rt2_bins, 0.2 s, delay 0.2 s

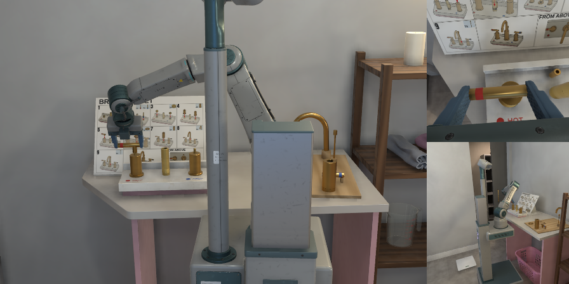R 420 491 166, 56 7 -82, 11 -99 0, 74. Base. Camera -1300 51 706, 95 8 -29, 8 -100 -2

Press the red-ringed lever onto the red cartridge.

0 128 128 125 128 128 128 106 128 128 128
